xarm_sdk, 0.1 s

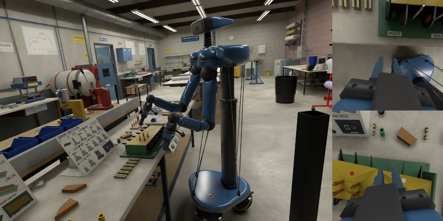R 617 16 940, 47 -3 -88, -1 -100 2, 25. L 424 351 859, 31 -14 -94, -43 -90 0, 26. Base. Camera 400 1585 1434, 0 -97 -25, -100 3 -9
right.set_servo_cartesian([617.0, 15.7, 939.6, 178.6, -28.0, -0.1])
right.set_gripper_position(223)
left.set_servo_cartesian([424.0, 350.8, 859.2, -179.8, -20.0, -25.4])
left.set_gripper_position(236)
base.move(0.0, 0.0, 0.0)

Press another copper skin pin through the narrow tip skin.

right.set_servo_cartesian([638.3, -34.2, 931.3, 178.4, -28.1, -0.1])
left.set_servo_cartesian([423.8, 350.9, 859.0, -179.8, -19.9, -25.4])
